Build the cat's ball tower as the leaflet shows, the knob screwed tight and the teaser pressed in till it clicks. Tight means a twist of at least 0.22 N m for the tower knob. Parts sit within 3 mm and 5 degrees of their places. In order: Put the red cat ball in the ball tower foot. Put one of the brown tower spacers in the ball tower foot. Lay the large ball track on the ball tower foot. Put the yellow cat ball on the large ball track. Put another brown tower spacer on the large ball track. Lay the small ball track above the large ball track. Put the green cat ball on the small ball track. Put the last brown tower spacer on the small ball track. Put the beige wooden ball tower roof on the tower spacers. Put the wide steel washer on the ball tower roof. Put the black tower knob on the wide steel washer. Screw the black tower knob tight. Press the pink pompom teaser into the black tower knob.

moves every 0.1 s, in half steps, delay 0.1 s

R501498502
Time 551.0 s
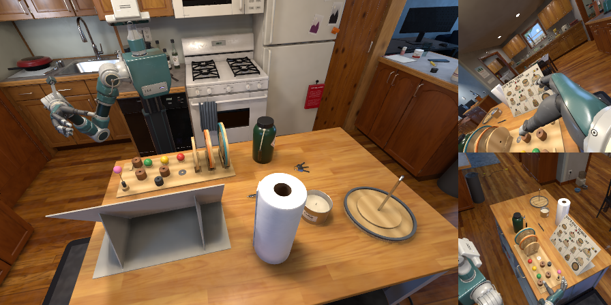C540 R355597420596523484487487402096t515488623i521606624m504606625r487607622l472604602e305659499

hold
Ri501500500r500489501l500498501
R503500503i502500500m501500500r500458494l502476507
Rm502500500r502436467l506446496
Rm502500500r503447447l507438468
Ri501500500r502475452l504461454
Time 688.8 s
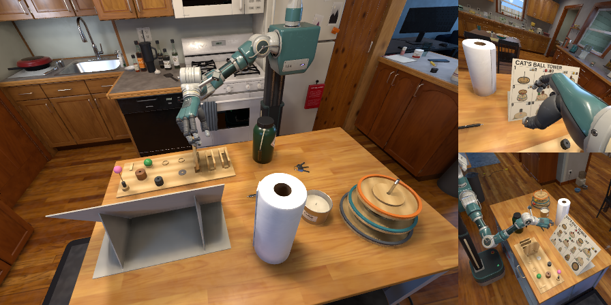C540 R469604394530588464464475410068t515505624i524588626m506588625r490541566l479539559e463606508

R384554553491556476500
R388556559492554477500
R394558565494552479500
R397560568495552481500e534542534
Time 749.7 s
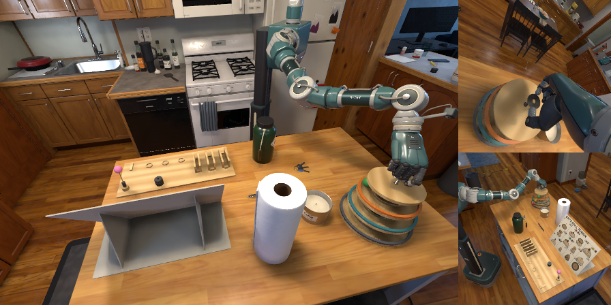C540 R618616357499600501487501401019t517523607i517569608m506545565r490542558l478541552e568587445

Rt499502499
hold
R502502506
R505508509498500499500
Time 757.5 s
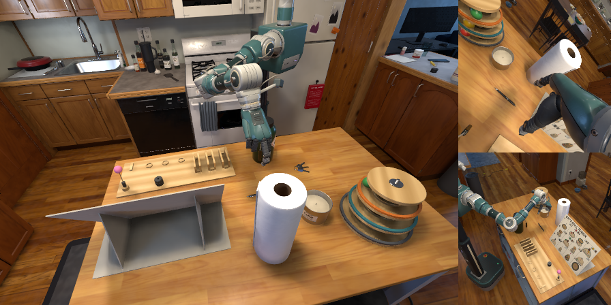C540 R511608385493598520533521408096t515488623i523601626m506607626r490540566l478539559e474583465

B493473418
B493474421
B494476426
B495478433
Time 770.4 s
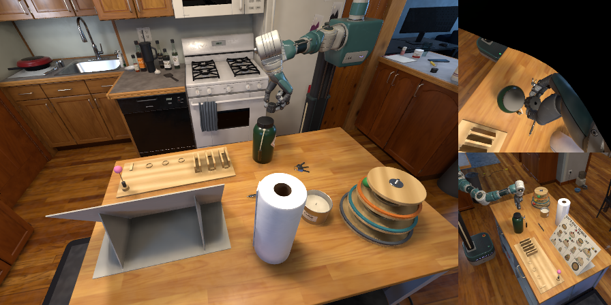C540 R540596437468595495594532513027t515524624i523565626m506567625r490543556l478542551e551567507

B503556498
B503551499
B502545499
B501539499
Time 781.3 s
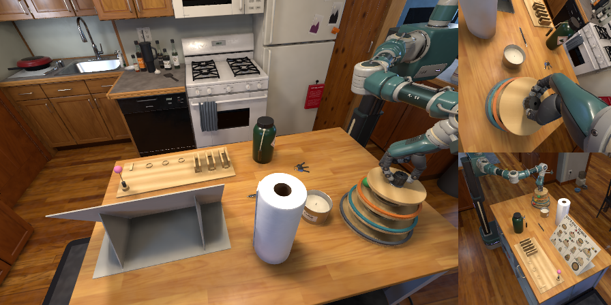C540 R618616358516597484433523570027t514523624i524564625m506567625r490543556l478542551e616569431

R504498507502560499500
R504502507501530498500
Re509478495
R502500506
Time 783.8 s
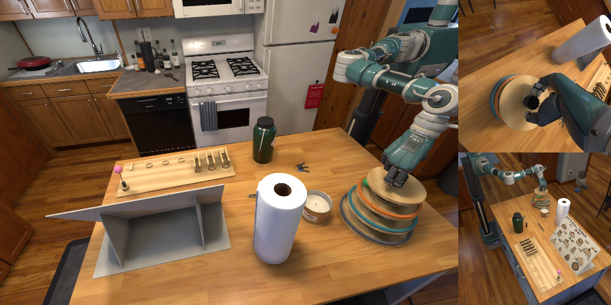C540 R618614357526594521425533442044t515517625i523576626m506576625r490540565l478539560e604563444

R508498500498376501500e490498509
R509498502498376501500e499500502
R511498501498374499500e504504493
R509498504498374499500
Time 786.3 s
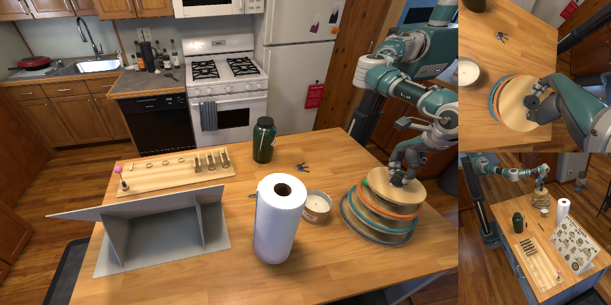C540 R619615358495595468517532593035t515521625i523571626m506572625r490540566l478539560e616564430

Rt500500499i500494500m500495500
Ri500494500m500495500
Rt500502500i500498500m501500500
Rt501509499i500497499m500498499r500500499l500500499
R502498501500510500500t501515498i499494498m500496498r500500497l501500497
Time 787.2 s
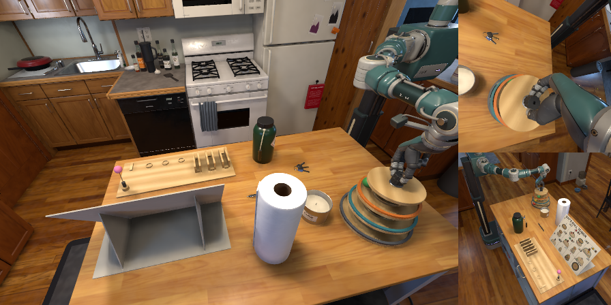C540 R619615358488595470536532587029t514524624i524567625m506569625r490540563l479539557e616564430

R508498498500622500500m499491497r500500497l500500498e485500514
R505496496501622502500t503515497r500500497l500500498e481502520
R505496496501622502500
R503496495500624500500r500501498l500501498
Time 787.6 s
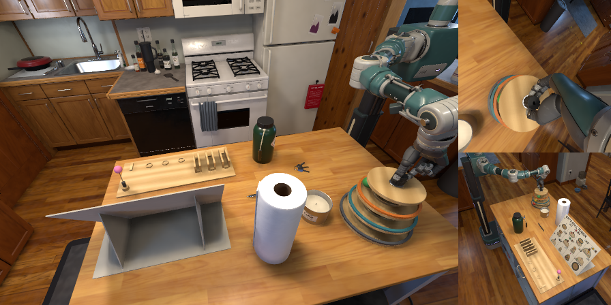C540 R619615358470595489589532533029t515524624i524567626m506568625r490540559l479540554e613565432

R501496496500624500500
R499496496500622500500e469496538
R499496498501622502500r499501499l500501499
R498496499501622502500
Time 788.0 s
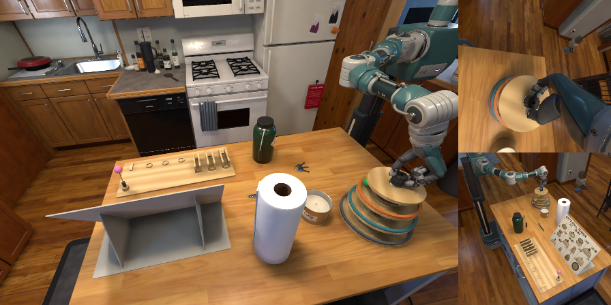C540 R619615357472595516583533454029t516524625i524567626m506568625r490541558l479541552e607565439

R498496499500622500500
R496496501500624500500r500501499
R495496504500624500500e491492511
R495496504502624501500
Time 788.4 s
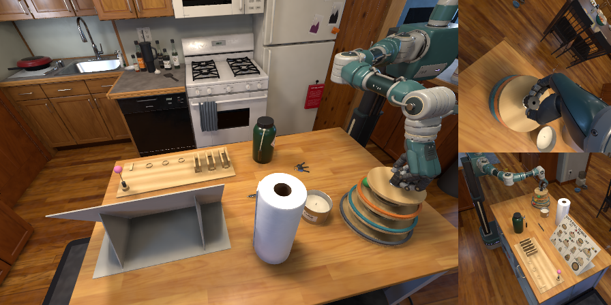C540 R619615357494595532519532407029t515524625i524567626m506568625r490542557l478541551e602565446

R495498505502622501500
R496498507502622499500
R496498509502624499500
R498498509504624499500e519494470
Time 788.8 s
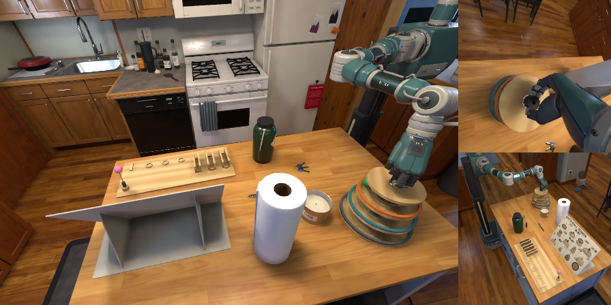C540 R618615357523595523434532432029t516524625i524567626m506568625r490542556l478541551e603564445

R501498510504624499500e524494466
R501498510502622499500e525498464
R503498512502622499500e529502463
R503498512502622499500e531504462
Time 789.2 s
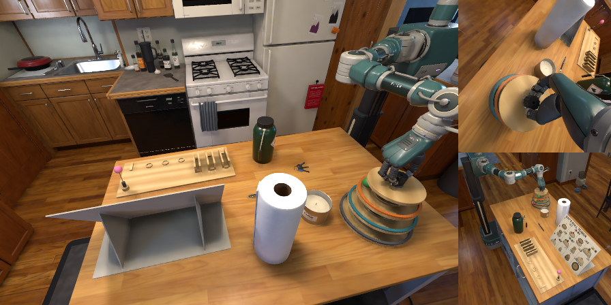C540 R618615358532595501405532496029t516524625i524567626m506568625r490542556l478541551e606563441

R505498511502622499500e533506462
R507498509501612498500e529506469
R506498507501588498500
R504498505500558500500
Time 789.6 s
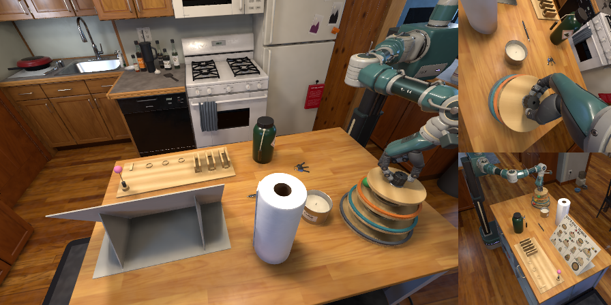C540 R618615358522595477434532568029t516523625i524567626m506568625r490542556l478541551e612564434

R504498505500528500500
Rt501515496i498491497m500493498r500501499
hold
hold
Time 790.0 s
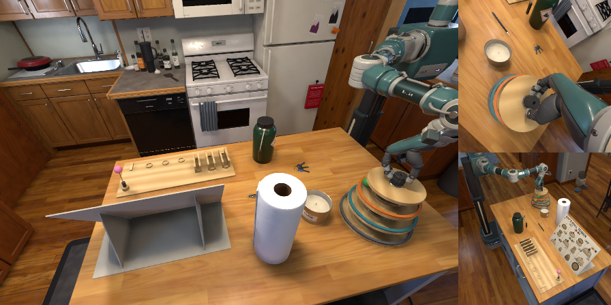C540 R618615358516595472454532583029t515523625i524567626m506568625r490542556l478541551e613564432

Rt501509498i499495499m500496499
Rt500501500i501500500m500499500
Rt500499500i500501500m500501500r500499500
Rt500499500i500502500m500502500
Rt500499500i500502500m500503500
R503498503500496500500t500498500i500503500m500503500
R501498502500478500500t500494500i500508500m500507500r500500503l500499502
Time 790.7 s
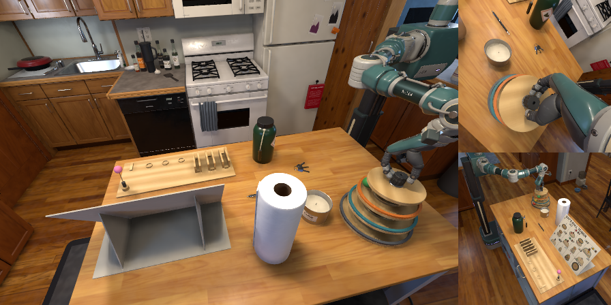C540 R618615358516595472454532583034t515521625i524569626m506570625r490542556l478541551e613564433

R498496501498452501500t500495500r500499504l500498505
R498494499498418501500t500498500r500498508l500499504
R498494499498394501500r500499506
R499496498498382501500l501499503
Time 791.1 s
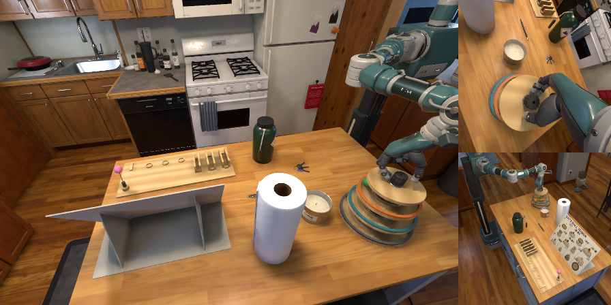C540 R618615358526595481424533557045t515516625i524577626m506576625r490540562l478540555e612564434

R499496496498378501500r500500502
R503498495498376501500r500500502l501499503
R505498495498376501500
R507498496498378501500
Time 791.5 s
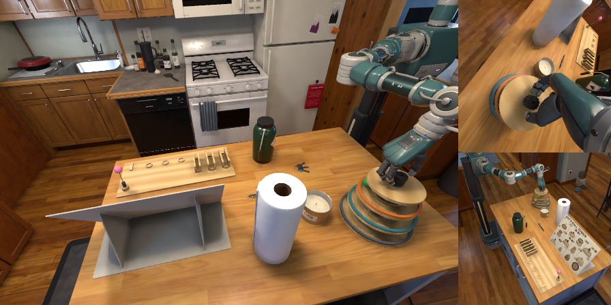C540 R618615357532594508408533480045t515517625i524577626m506577625r490540565l479539558e606564441

R508496498498378501500l500500501
R508498500498378501500
R508496500498378499500
R509496502498378499500
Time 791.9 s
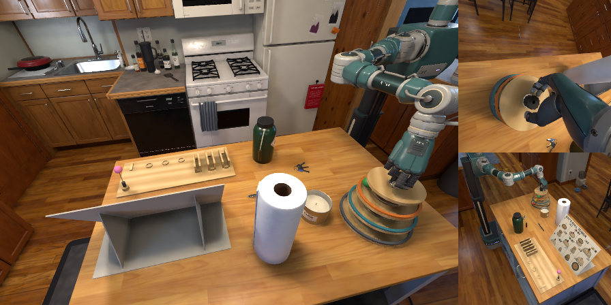C540 R619615357515594529455533417045t515517625i524577626m506577625r490540566l479539559e603565445

R509498504498378501500
R509498504498378501500e507488488
R510498506498378501500e514488477
R508496506498378499500e520494469
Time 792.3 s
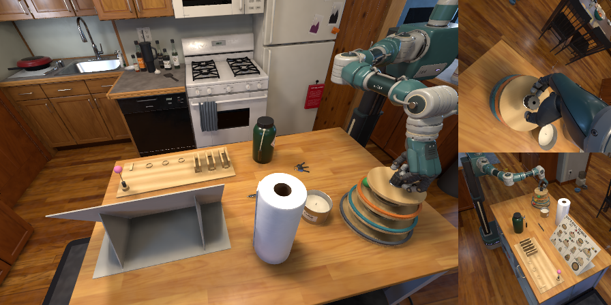C540 R619615357488594531534533412045t515517625i524577626m506577625r490540566l479539559e603565445

R507500510498376501500
R505498509498376501500
R503500512498378501500
R503500512499378498500
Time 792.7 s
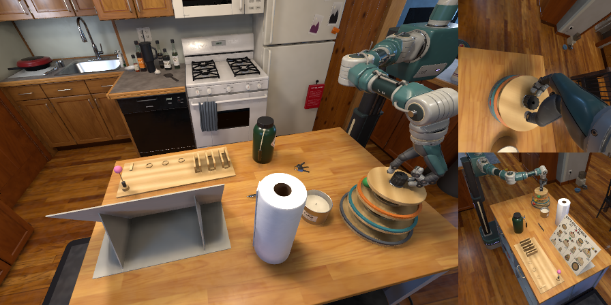C540 R619615357468594507592533478045t515517625i524577626m506577625r490540566l479539559e609565437

R501500510500376500500e539498460
R501500510498376501500e535494461
R498498509498378501500e531492469
R496500509498378501500e524494475
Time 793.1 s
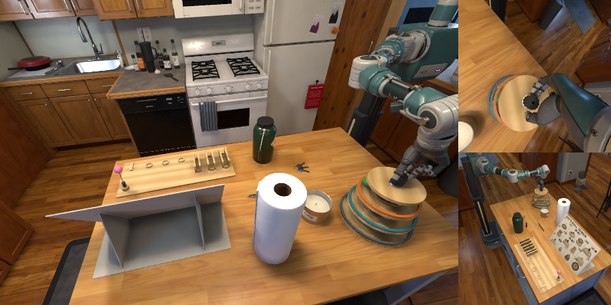C540 R619615358472595483582533548045t515517625i524577626m506577625r490540566l479539559e613565433

R494502508498382501500e516494483
R498504507501402502500
R499502504501428502500
R501498504500460500500
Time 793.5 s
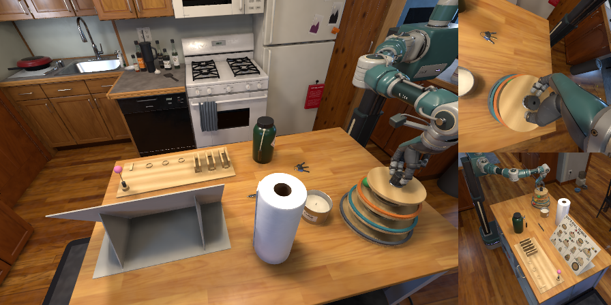C540 R619615358491595469527532591045t515517625i524577626m506577625r490540566l479539559e616564430

hold
hold
hold
Rt500504500i499496500m501498500
Rt500506500i499494500m501495500
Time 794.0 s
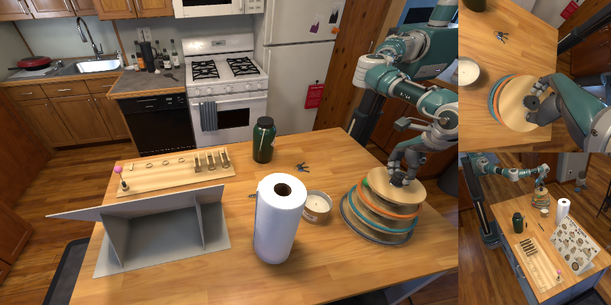C540 R619615358495595468516532593045t515517625i524577626m506577625r490540566l479539559e616563430

hold
Rt500505500i500494500m500495500
Rt500505500i500494500m500495500
Rt500500499i500494500m500495500
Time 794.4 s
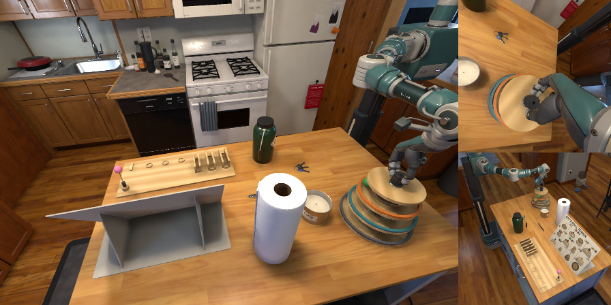C540 R619615358495595468517532593034t515522625i523571626m507572625r490540566l479539559e616563430

Ri500499499m500495500
R503500503500504500500t500506499i500497499m500499500
R503498503500524500500t501513498i500495499m499498499r500500498l500501498
R504498501500548500500t501517497i499493499m499496498r500500497l501500497
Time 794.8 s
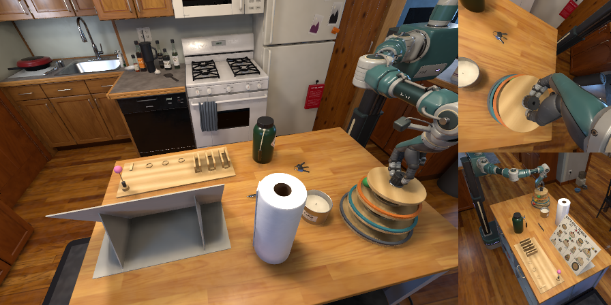C540 R619615358494595468519532593031t515522624i524568625m507569626r490540566l479539559e616564430

R506498500500580500500t502513498i499495499
R508498500500606500500i499494498r500500497l501501497
R510498499500620500500r500500497l501500498e488504510
R508498498501624502500l500500498e482498516
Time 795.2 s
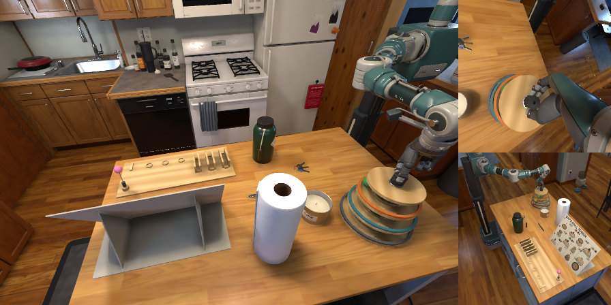C540 R619615358477595478568532566029t515525625i524568625m506569625r490540562l479540556e616565430

R507498496501622502500r500500497l500500498
R505496496500622500500t501512497m500494498l500500498
R503496497500622500500i499493499r500501497l500501498
R501496496500624500500t501514497l500501498
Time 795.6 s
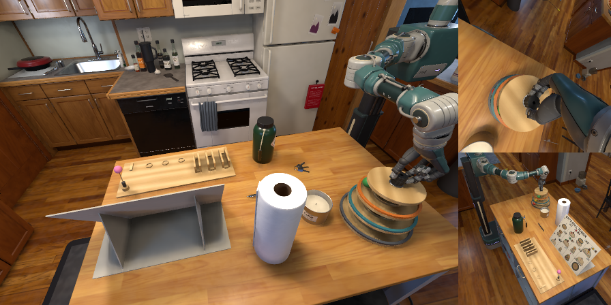C540 R619616357467594504594533491029t515524625i524568625m506569625r490540559l479539553e611565435

R499496496500624500500t502515496i499492498m500493498r499501498e470494535
R499496498500622500500r499501498l500501499
R498496499500622500500l500501499
R496496499500622500500r500501499
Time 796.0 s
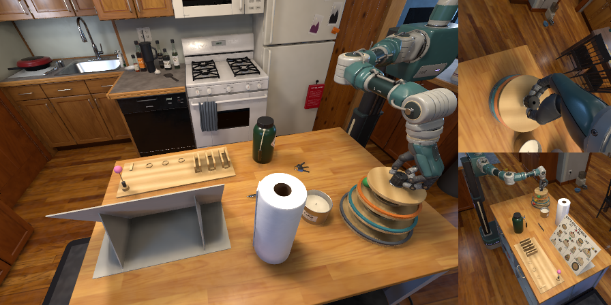C540 R619616357481594527554533423029t515524624i524567625m506569625r490542557l479541551e605565442

R496496501500624500500
R497496503502624499500
R495498504502624499500e501492496
R495498505502622501500
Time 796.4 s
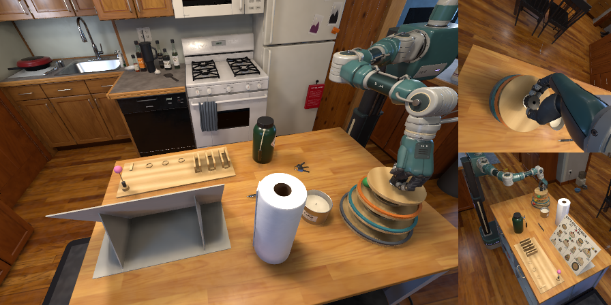C540 R618616357509595531476533408029t515525624i524567625m506569625r490542556l478541551e602564447

R496498507502622501500
R498498509502624499500
R498498509504624499500e522498467
R499498511504624499500e527498461
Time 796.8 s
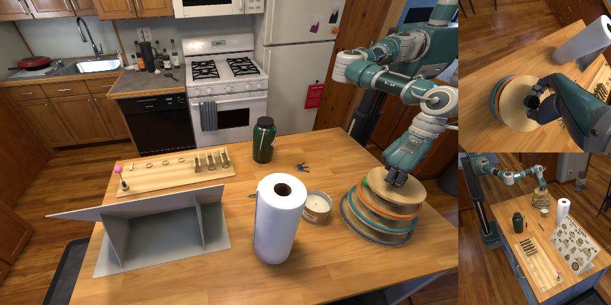C540 R618616357531595511411532468029t515524624i524567625m506569625r490542556l478541551e604563443

R501498510504624499500e529500463
R503498512502624499500e529502463
R505498511502622499500e531504464
R505498511501618498500e530508467
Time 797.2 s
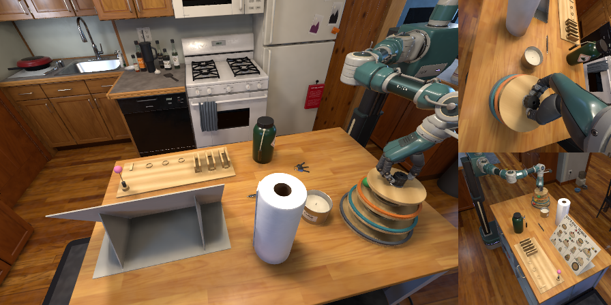C540 R618616358529595487413532538029t515524624i524567625m506569625r490542556l478541551e608563438

R507498509501598498500e525506472
R506498507502572499500
R504498505500540500500
Rt503515496i498492498r500501499
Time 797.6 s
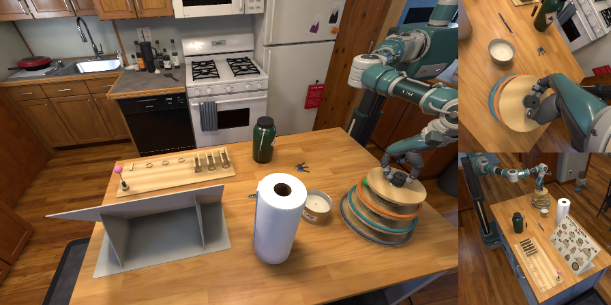C540 R618616358516595472454532583029t515524624i524567625m506569625r490542556l478541551e613564432

hold
hold
R501498504499500498500t501508499i499496499m500497499
Rt499500500i501500500m500501500r500499500
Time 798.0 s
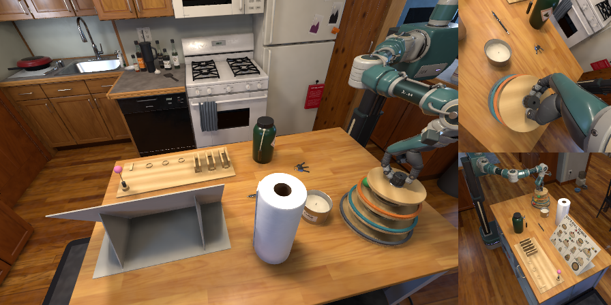C540 R618616358516595472454532583029t515524624i524567625m506569625r490543556l478541551e613564432

Rt500499500i501501500
R503498503t500499500i500502500m500502500
Rt500499500i500503500m500503500
R503498503500496500500t500498500i500503500m500503500
R501498502500476500500t500494500i500507500m500506500r500498502l500500502
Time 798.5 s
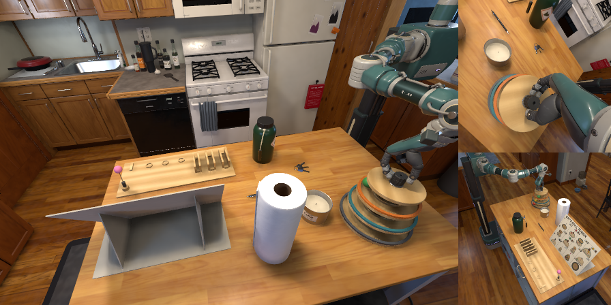C540 R618616358516595472455533583035t515521625i524570625m506571625r490542556l478541551e613564433

R501496502498450501500t500495500m500504500r500499506l500499503
R498494501498418501500t500497500m500503500r500499505l501498506
R498492499498394501500l500499503
R499494496498382501500r500501504e474492526
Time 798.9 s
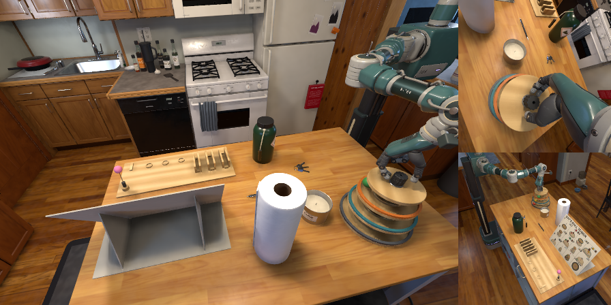C540 R618615358527594481424533557045t515517625i524576625m506576625r490540561l479540555e611564435

R501496496498378501500l500500502
R503498497498376501500
R505498496498378501500r500500502
R505498496498378501500l500500502e478498527
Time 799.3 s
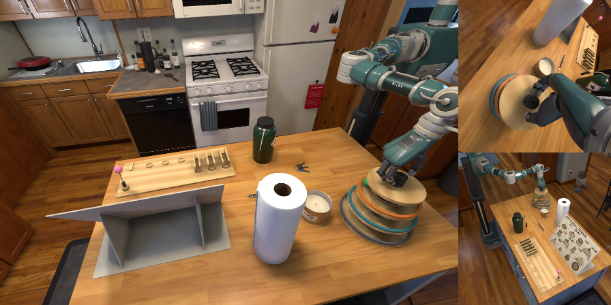C540 R618615358532594508408533480045t515517625i524576625m506576625r490541564l478540557e606563441

R507496496498378501500r500499501
R508496498498378501500r500499501
R509498502498378501500
R509498502498378499500l501499501
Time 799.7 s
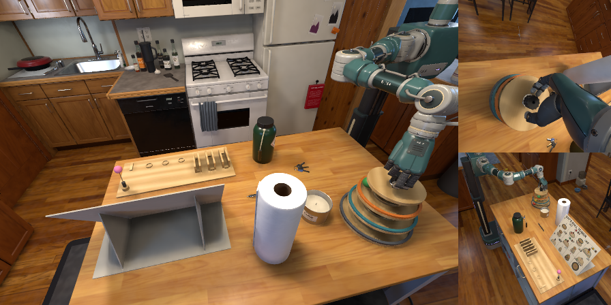C540 R619615357515594530455533417045t515517625i524576625m506576625r490540566l478540559e603563445

R509498504498378499500
R509498504498378499500e507502488
R510498506498376501500e515500479
R508496506498376501500e521500471
